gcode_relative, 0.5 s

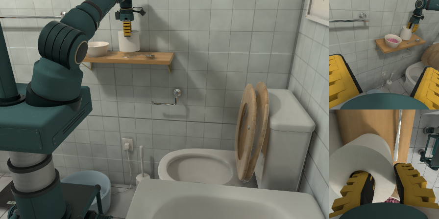R 717 -182 1100, 0 0 -100, -98 -18 0, 30. L 337 351 1254, 83 -52 -21, -54 -84 0, 87. Camera -685 -594 1327, 90 14 -42, 15 -99 -1

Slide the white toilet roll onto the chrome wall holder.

T1 G91 G1 X-11.1 Y1.4 Z11.5 A-2.1 B0.5 C0.5 S5.1
T2 G91 G1 X0.0 Y0.0 Z0.0 A0.0 B0.0 C0.0 S87.0
